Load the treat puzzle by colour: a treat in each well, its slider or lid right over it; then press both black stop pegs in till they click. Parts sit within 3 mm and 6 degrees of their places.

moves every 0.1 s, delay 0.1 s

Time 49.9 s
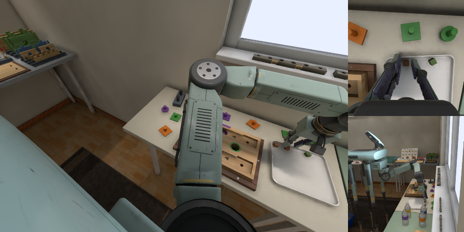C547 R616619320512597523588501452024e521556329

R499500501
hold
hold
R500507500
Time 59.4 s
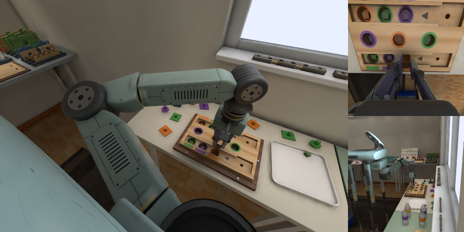C547 R540611315500600500586500449015e451559311

R499518499
R500508500
hold
hold
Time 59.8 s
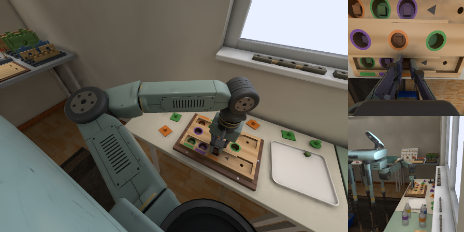C547 R540617315500600500586500449015e450563311

R500500500500500500509
hold
hold
hold
hold
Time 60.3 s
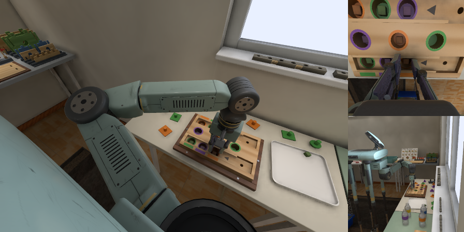C547 R540617315500600500586500449024e450564311

hold
R502493500
R506486500500499500500
R522488499500496500500
R538493499500492500500
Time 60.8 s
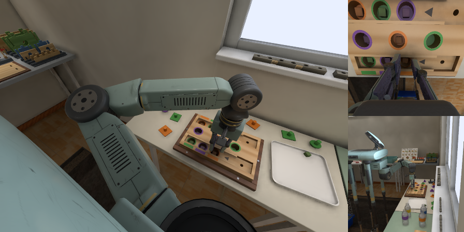C547 R541614315500600500586500449024e451562312

R549498499500491500500
R552500498500491500500
R553500498500490500500
R553500498501490499500
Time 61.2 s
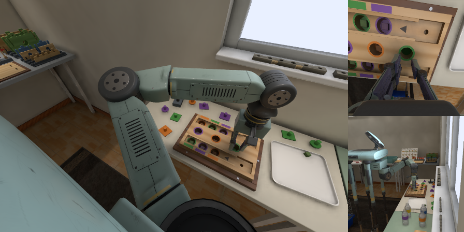C547 R560612314499600499592501460024e471556322

R553500498501490499500
R553500499500490499500
R553500499500490499500
R553500499501490499500
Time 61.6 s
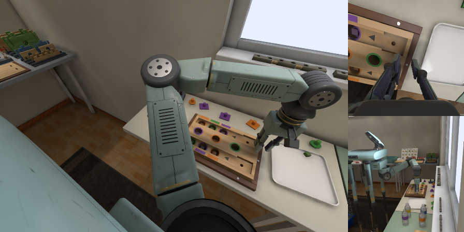C547 R583612313499600500597501475024e495552328

R554500498501490499500
R554501498500490499500
R554501499500490499500
R553501499501490499500
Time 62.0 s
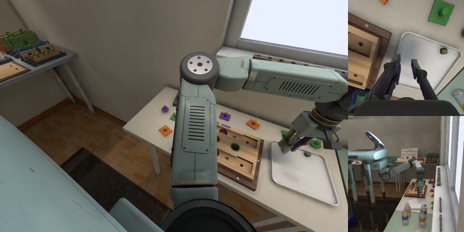C547 R604612312499600500599501488024e518551328

R551503499501490499500
R544508499500491499500
R529515500500494499500
R513519501
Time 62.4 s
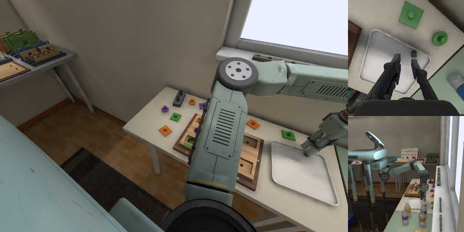C547 R628614311499600499600501504024e539553324

R504514501
hold
hold
hold
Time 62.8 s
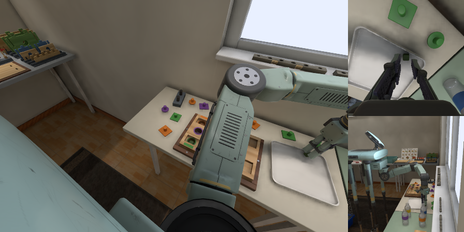C547 R632619310500600500600500506024e542556323

R500507501500501500500
R500512501
R500511500500501500500
R500506500500500500489
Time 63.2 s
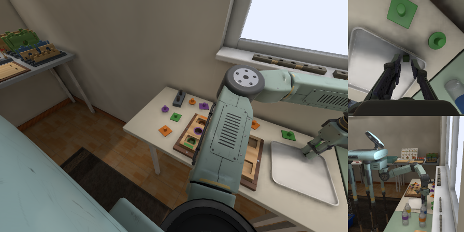C547 R632622311500600500600500505024e542557324

R500503500500500500500
hold
hold
hold
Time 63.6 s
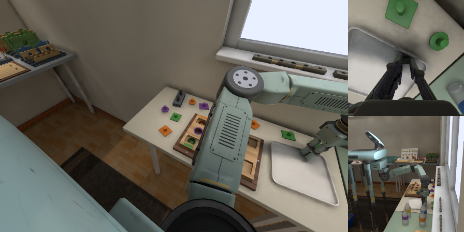C547 R632623311500600500600500504016e542558324

hold
R500494500500500500497
R499487500
R498477500
R495470501
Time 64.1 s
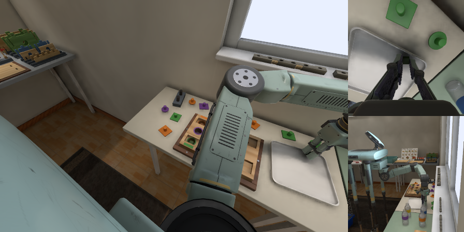C547 R631621311500600500600500504015e542557324

R484467501500501500500
R472469501500504500500e473479502
R463478503500509500500
R459489503500513500500
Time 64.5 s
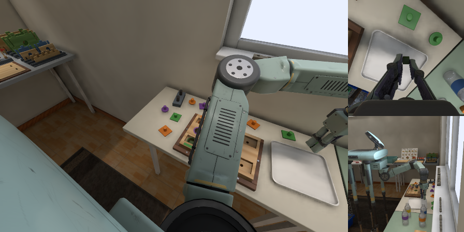C547 R625607311500600500600500502015e535549324

R454497503500514501500
R449500503499513501500
R447501503499513501500
R447501504500513501500
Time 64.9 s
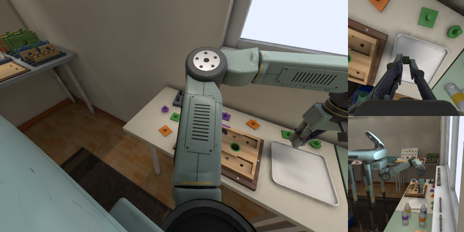C547 R605604313500600500599500483015e516548327

R449500504500513501500
R447500504499513501500
R446501503499513501500
R448502503500513501500
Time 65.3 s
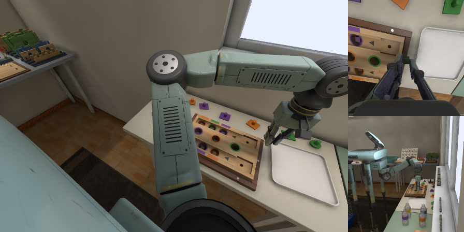C547 R583604315500600500593500464015e493550327

R454506503500512501500
R460512503499511501500
R474521502499507501500
R486527501
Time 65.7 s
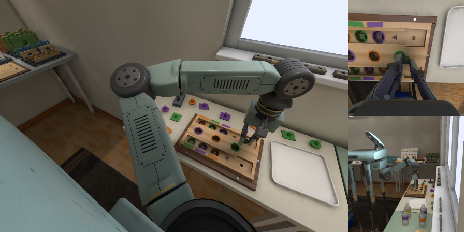C547 R562607316500600500585500448015e473556323

R495524500
R498516500
R500508500
hold
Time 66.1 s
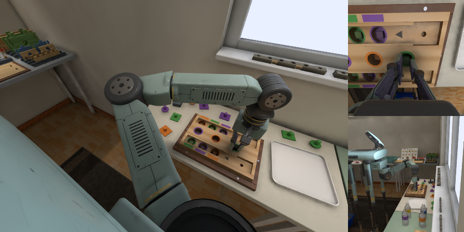C547 R559616317499600500584501446015e469562323

hold
hold
R500499500500500500509
hold
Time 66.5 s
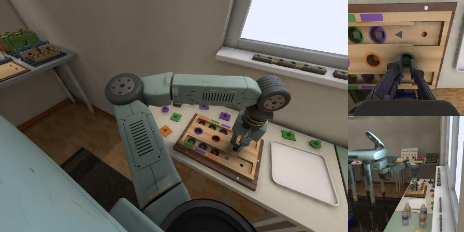C547 R559617317499600500584501446015e469562323

hold
hold
hold
hold
R498492501500500500503
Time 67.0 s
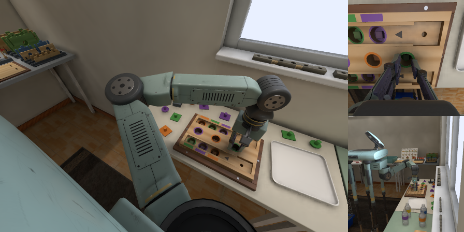C547 R559617317499600500584501446024e469562323

R494485503500499500500
R485488506500493500500
R477495509500486500500
R470498512500482500500e469495480
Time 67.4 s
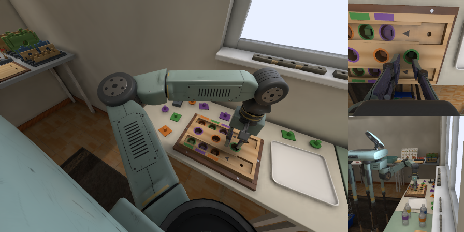C547 R554613319499600500588501452027e466560321

R465499514500481500500e468497477
R464500514500481500500
R464500514500481500500
R465500514500481500500
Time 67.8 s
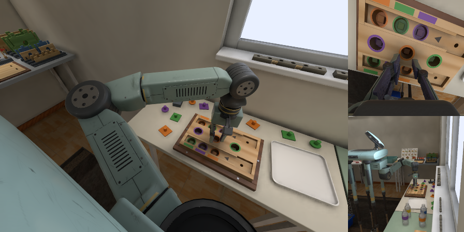C547 R539612325500600500598500479027e452560312

R464500515500481500500
R464500515500481501500
R464500515500481501500
R464500514500481500500
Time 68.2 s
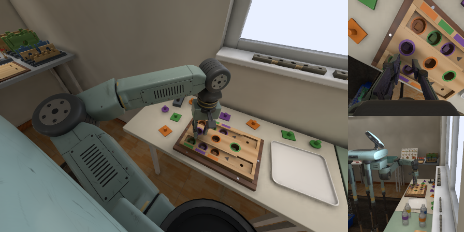C547 R524612332500600500600500508027e441561301

R464500514500481500500
R464500515501481501500
R465500515501481501500
R464500514500481500500
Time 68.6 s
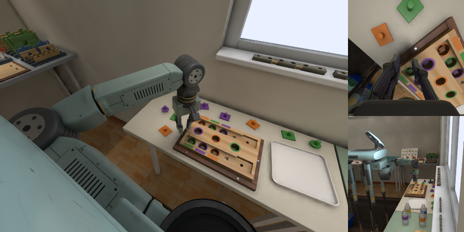C547 R508612338500600500593500536027e433562291

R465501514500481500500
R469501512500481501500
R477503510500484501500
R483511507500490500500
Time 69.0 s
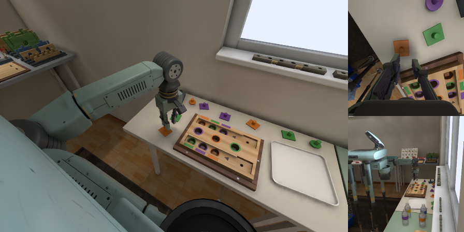C547 R494613344500600500579500561027e429562284

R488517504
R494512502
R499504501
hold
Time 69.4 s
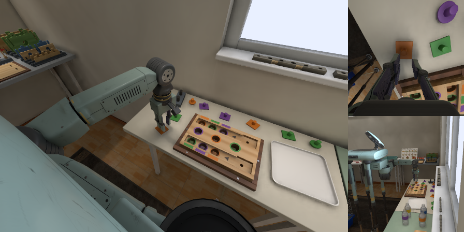C547 R490618346500600499576500565027e427564281

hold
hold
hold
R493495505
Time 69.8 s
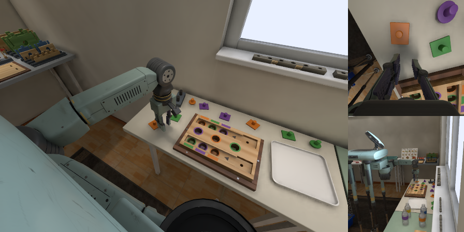C547 R490618346500600500576500565027e427564282

R485491511500501500500
R477493516500502500500
R475499517
R481505512500501501500
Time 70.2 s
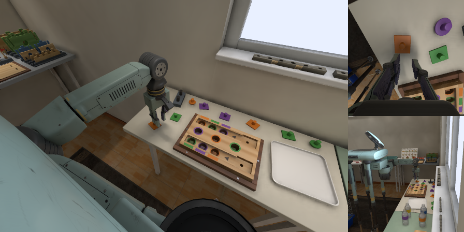C547 R483615351500600500577500564027e427564281

R490509507
R497507503
hold
hold
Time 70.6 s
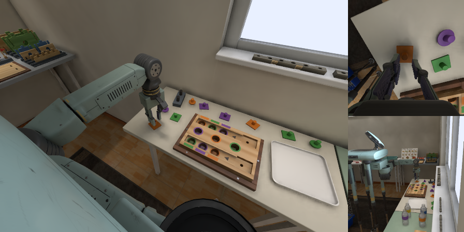C547 R479618354500600500577501563027e427566281

hold
R496499502
R493499504
R495500504
hold
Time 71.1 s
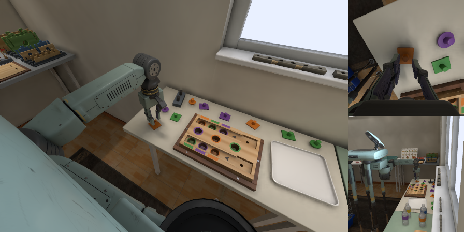C547 R478618355500600500577501563027e427566281

hold
hold
R500509500
R499517500
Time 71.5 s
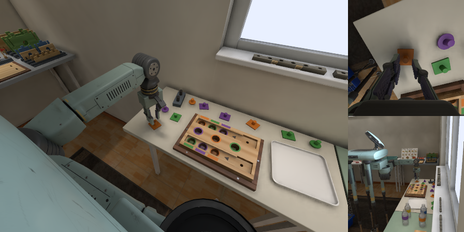C547 R477618355500600500577501563027e427566281

R500515500
R500507499501500499480
R500502499
R500501500500500500500
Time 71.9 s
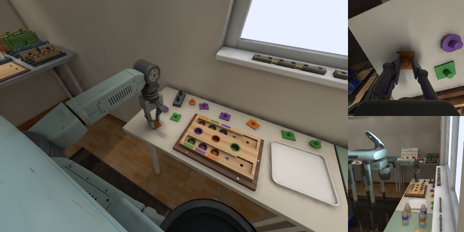C547 R477623355500600500577500563026e426569281

hold
hold
hold
R500495500
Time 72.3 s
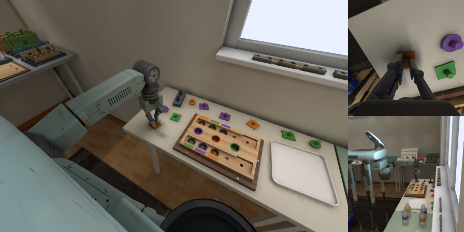C547 R477623355500600500577500563014e426569281

R501487499
R506473498
R514464496
R528467492500498500500
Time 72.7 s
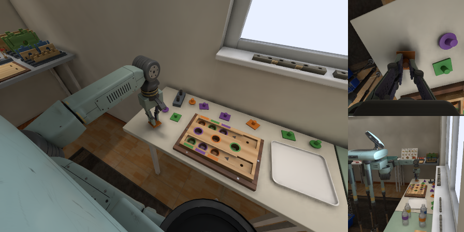C547 R478618355500600500577500563013e427566281

R542479488500495499500
R550490486501495499500
R552497485501495499500e513487517
R553500484500495499500
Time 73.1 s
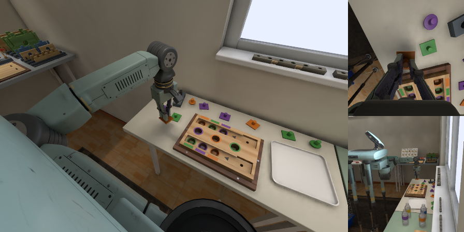C547 R494607350500600501574499567013e431559286

R552500485500495498500
R553500485501495498500
R552500485501495499500
R553501484501494499500
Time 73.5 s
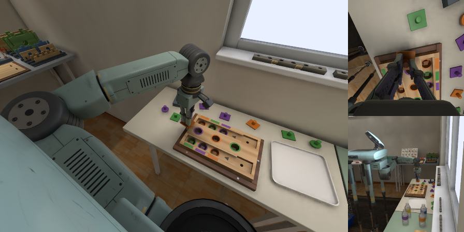C547 R517607343501600502568497573013e439553295

R554501484501494498500
R553500484501495498500e532497530
R553499484501495499500e536504534
R553500485500495499500
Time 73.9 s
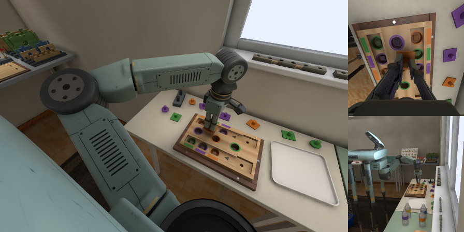C547 R540607335502600504562495578013e452549308

R553500485501495499500
R553500485501495499500e545505528
R551501485501495499500e546509526
R540507489501496499500e537504517
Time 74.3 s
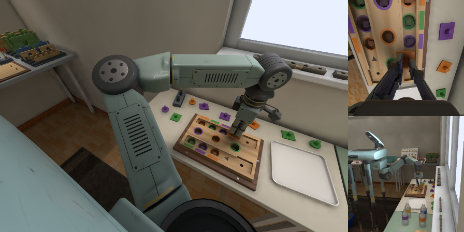C547 R563607328502600506556494583013e471550321

R529511491501497499500
R515512495
R504511499
hold
